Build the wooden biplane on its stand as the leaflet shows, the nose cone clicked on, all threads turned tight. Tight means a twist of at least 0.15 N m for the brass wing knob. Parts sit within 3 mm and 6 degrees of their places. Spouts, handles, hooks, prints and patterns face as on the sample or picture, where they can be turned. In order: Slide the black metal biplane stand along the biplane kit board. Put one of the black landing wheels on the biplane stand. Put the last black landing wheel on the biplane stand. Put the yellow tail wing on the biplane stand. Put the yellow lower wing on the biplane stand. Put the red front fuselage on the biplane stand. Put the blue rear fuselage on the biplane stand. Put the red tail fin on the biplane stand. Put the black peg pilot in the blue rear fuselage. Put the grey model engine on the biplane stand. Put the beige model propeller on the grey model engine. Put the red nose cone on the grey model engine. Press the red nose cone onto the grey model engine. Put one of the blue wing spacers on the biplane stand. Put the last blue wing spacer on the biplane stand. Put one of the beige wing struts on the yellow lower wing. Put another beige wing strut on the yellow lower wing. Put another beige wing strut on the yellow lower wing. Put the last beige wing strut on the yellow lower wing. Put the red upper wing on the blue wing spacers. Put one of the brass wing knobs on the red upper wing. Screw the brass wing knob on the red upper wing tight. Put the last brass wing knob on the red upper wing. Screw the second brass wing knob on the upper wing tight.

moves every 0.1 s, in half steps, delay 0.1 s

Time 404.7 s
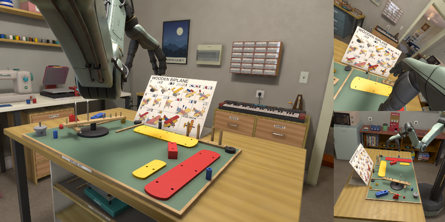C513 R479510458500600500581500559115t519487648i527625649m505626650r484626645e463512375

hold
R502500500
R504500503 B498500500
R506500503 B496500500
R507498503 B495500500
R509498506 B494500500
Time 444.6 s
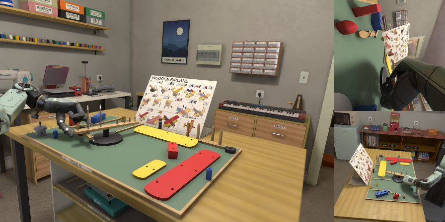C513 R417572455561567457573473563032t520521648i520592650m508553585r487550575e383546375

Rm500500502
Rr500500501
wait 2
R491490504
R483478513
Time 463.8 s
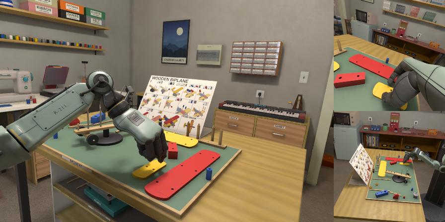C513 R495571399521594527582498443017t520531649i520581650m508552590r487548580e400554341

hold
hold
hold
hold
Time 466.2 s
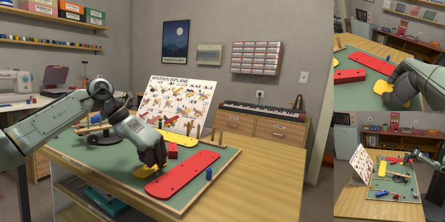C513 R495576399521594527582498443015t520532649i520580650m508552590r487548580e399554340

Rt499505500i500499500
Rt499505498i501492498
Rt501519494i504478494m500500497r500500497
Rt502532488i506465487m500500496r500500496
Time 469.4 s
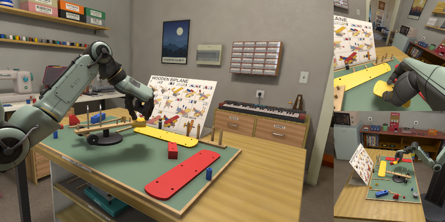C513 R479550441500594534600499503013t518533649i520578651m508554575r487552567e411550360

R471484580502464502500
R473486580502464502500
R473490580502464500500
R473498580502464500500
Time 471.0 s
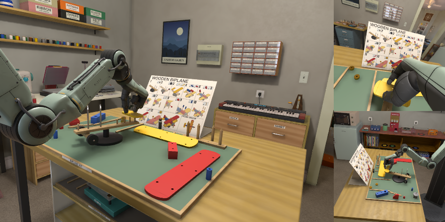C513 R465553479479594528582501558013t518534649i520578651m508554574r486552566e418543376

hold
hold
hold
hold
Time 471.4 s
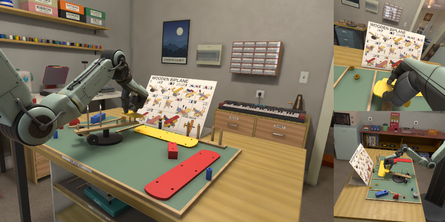C513 R465553479479594528582501558013t518534649i520578651m508554575r486552567e418543376

hold
hold
hold
hold
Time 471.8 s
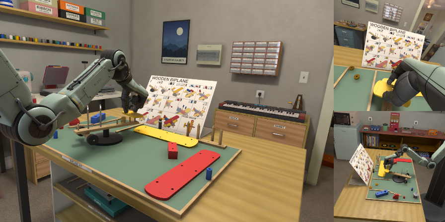C513 R465553479479594528582501558013t518534649i520578651m508554575r486552567e418543376

hold
hold
hold
hold
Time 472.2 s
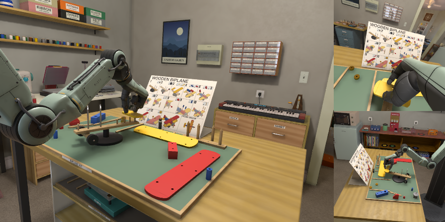C513 R465553479479594528582501558013t518534649i520578651m508554575r486552567e418543376

hold
hold
hold
hold
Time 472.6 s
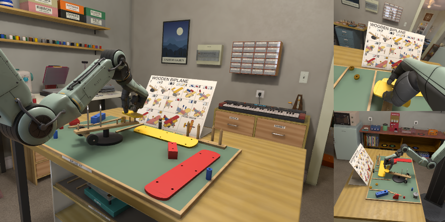C513 R465553479479594528582501558013t518534649i520578651m508554575r486552567e418543376

hold
hold
hold
R500502500502498500500
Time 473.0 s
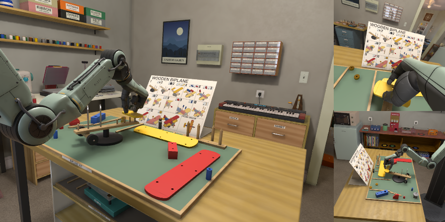C513 R465553479479594528582501558013t518534649i520578651m508554575r486552567e418543376

R500502500504496501500
R500504498504496501500
R500504498504496501500
R500502500504498503500
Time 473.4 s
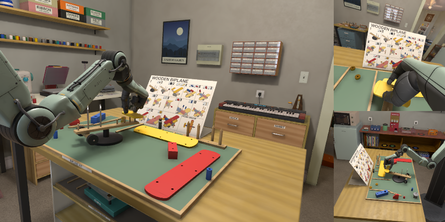C513 R465554479478593530580500560013t518534649i520578651m508554575r486552567e418543375

hold
hold
hold
hold
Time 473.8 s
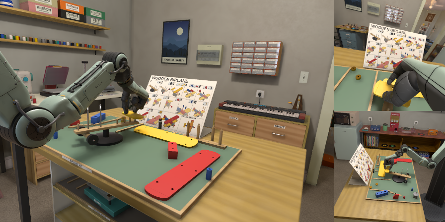C513 R465554479477592531580500560013t518534649i520578651m508554575r486552567e418543374

hold
hold
hold
hold
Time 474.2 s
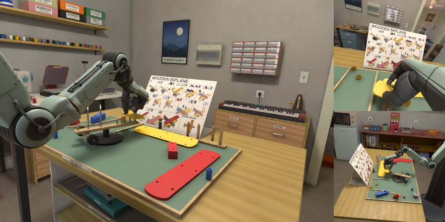C513 R465554479477592531580500560013t518534649i520578651m508554575r486552567e418543374

hold
hold
hold
hold
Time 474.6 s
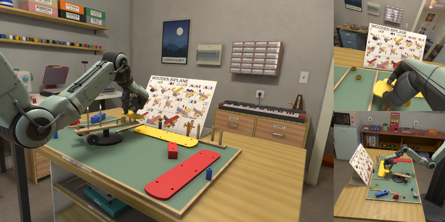C513 R465554479477592531580500560013t518534649i520578651m508554575r486552567e418543374

hold
hold
hold
hold
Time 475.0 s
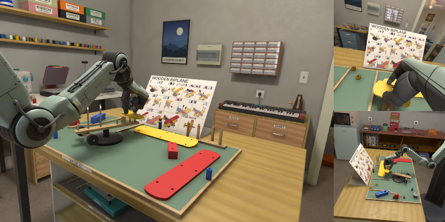C513 R465554479477592531580500560013t518534649i520578651m508554575r486552567e418543374

hold
hold
hold
hold
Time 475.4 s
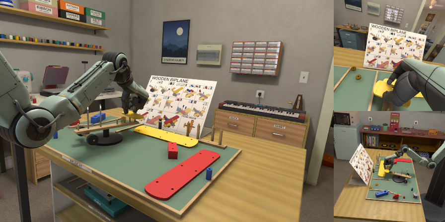C513 R465554479477592531580500560013t518534649i520578651m508554575r486552567e418543374

hold
R500500500500498500500
R500502498
R500504498
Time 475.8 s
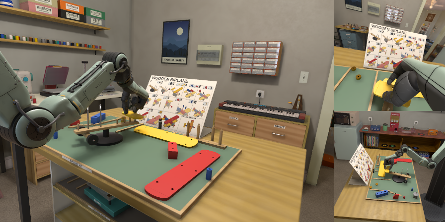C513 R465554479477592531579500561013t518534649i520578651m508554575r486552567e418543374

R500506500
R500506500
R500506500
R500506500
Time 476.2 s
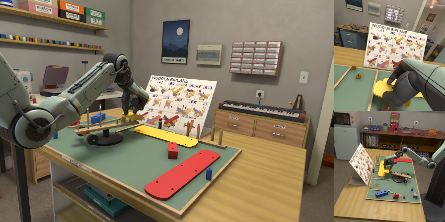C513 R465556479477592531579500561013t518534649i520578651m508554575r486552567e418544374

hold
hold
hold
hold
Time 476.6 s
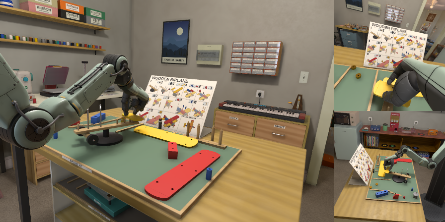C513 R465556479477592531579500561013t518534649i520578651m508554575r486552567e418544374

hold
hold
hold
hold
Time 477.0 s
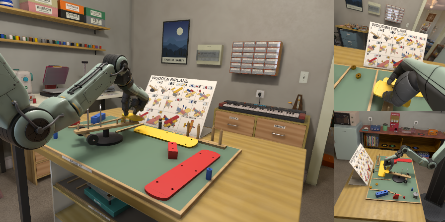C513 R465556479477592531579500561013t518534649i520578651m508554575r486552567e418544374

hold
hold
hold
hold
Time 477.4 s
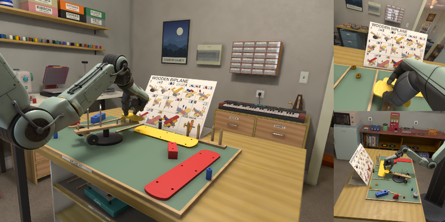C513 R465556479477592531579500561013t518534649i520578651m508554575r486552567e418544374

hold
hold
hold
hold
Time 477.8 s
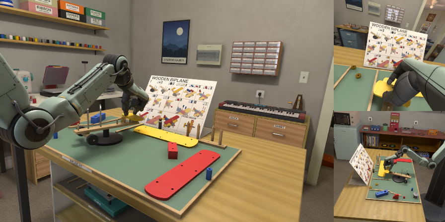C513 R465556479477592531579500561013t518534649i520578651m508554575r486552567e418544374

hold
hold
R500502500
R500508500
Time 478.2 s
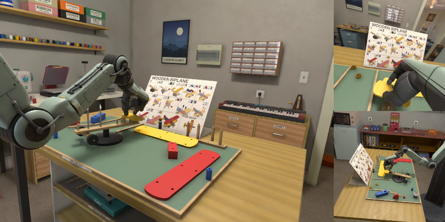C513 R465556479477592531579500561013t518534649i520578651m508554575r486552567e418544374

R500510500
R500510500
R500510500
R500510500
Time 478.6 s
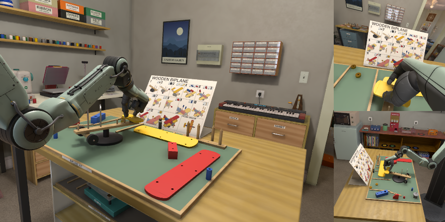C513 R465558479477592530579500561013t518534649i520578651m508554575r486552567e417544373

R500508500
R500508500
R500508500
hold
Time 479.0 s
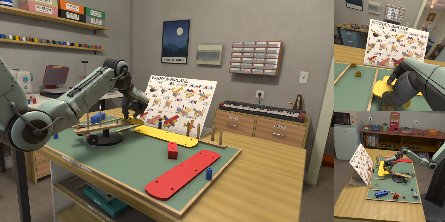C513 R465560479477592531579500561013t518534649i520578651m508554575r486552567e417545372

hold
Ri503481494
Rt503517495i503483495m500499502r500500501
Rt502508497i501492497m500498505r500498506
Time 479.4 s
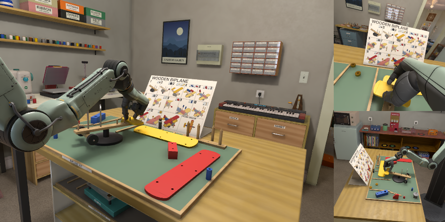C513 R465561479477592531579500561013t518534649i520578651m508554575r486552567e417545372

Rt501500499i500501499m500497509r500497509
Rt500498500i499503500m500499512r500500508
Rt500497500i499503500r500499507
Rm500502504
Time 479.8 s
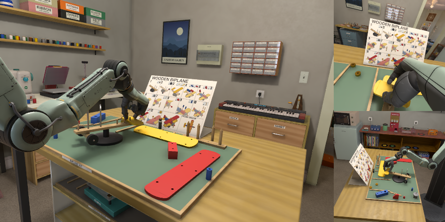C513 R465561479477592531579500561014t519532649i520580650m508551587r486550576e417545372

Rt501499500m500501502
hold
R500498498
R500496498
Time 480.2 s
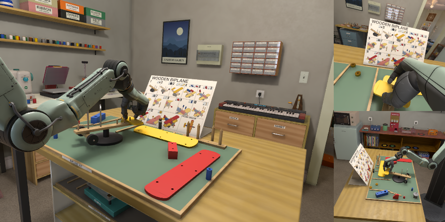C513 R465561479477592531579500561017t520531649i520582650m508552590r486548580e417545372

R501492496
R503488496
R502490498
hold
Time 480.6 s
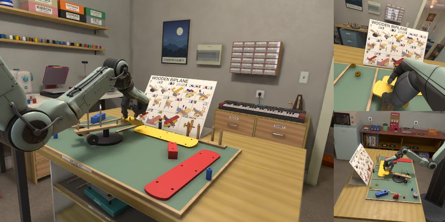C513 R465559479477592531579500561017t520531649i520582650m508552590r486548580e417544373

hold
hold
hold
hold
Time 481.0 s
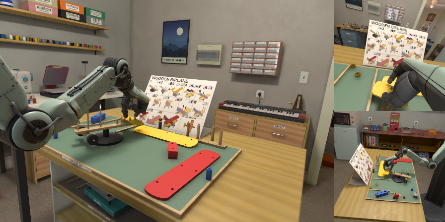C513 R466559479477592531579500561017t520531649i520582650m508552590r486548580e417544373

hold
hold
hold
hold
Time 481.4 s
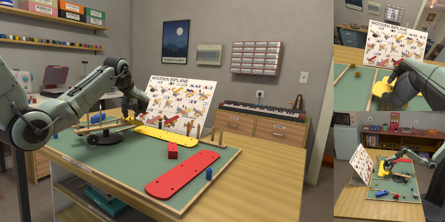C513 R466559479477592531579500561017t520531649i520582650m508552590r486548580e417544373

hold
hold
hold
hold
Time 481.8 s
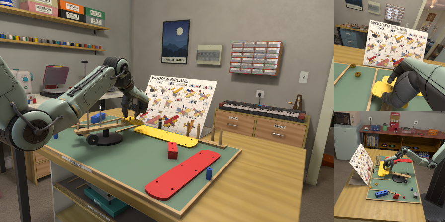C513 R466559479477592531579500561017t520531649i520582650m508552590r486548580e417544373

hold
hold
hold
hold
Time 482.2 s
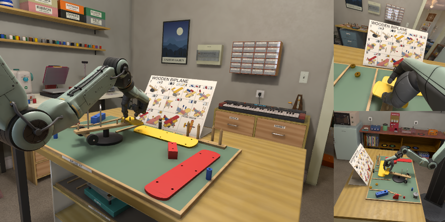C513 R466559479477592531579500561017t520531649i520582650m508552590r486548580e417544373

hold
R503488494t500497500i500503500
R508476491t500493500i500506500
R525468486500494500500t500490500i500509500
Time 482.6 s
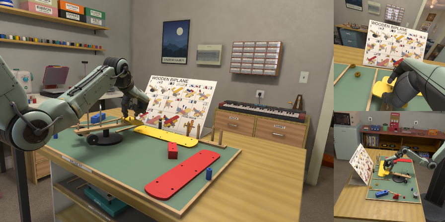C513 R466557478477592531579500561020t520529649i520583650m508552590r486548580e418544373

R542470481500486500500t500490500i500510500
R563486481502480500500
R580506485506476501500
R586520486510474500500
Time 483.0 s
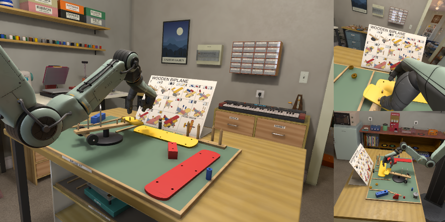C513 R477553474473592529571499570036t520519649i520594650m508553590r486548580e427541374

R584530487514478499500i499500500
R578540486517484497500
R572546487517488495500
R555548490515494497500
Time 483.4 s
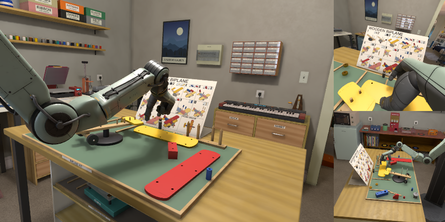C513 R495560471469589534559490580037t520518649i519594650m508553590r486548580e437538371

R536544494511498498500
R516536499
R504524499
R498514500
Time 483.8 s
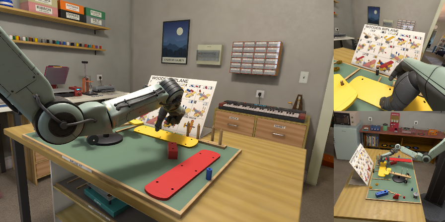C513 R502568471469587538557485581037t520518649i519594650m508553590r486548580e439538369

R498508500
R498504500
hold
R500500502
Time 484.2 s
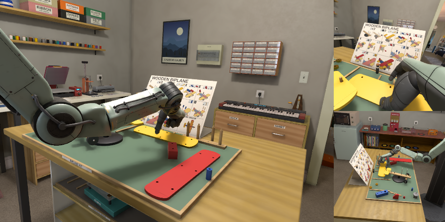C513 R502570470470587538557484580037t520518649i519594650m508553590r486548580e438538369

hold
R500500500
hold
hold
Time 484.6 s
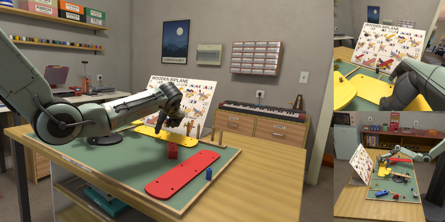C513 R502570471470587538557484580037t520518649i519594650m508553590r486548580e438538369

hold
hold
hold
hold
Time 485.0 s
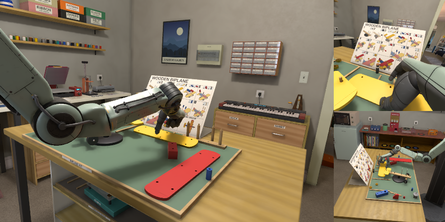C513 R502570471470587538557484580037t520518649i519594650m508553590r486548580e438538369

hold
R500510500
R500520500
R500522500
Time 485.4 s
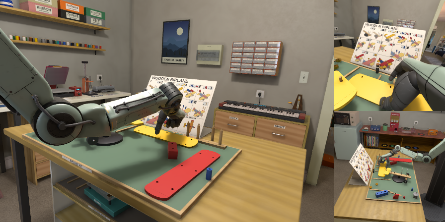C513 R502572471470587538557484580037t520518649i519594650m508553590r486548580e438538369

R500520500
R498512500
hold
hold
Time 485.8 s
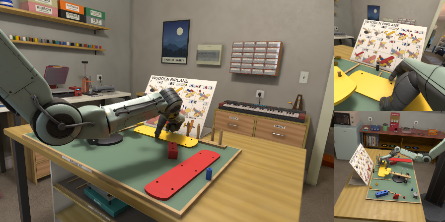C513 R502575471470587538557484580036t520518649i519594650m508553590r486548580e438538369

Rt499499500
hold
Rt499501500i500498500
Rt499505500i500495500
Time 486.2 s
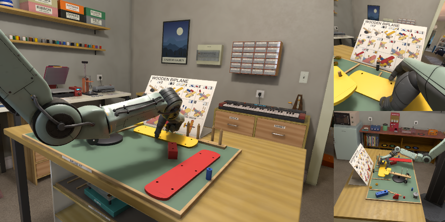C513 R502575471470587538557484580036t520518649i519594650m508553590r486548580e438538369

Rt499508500i500491500
Rt500511500i501489500
Rt499502500i500498499
Rt500512498i502486497m500500498r500500499
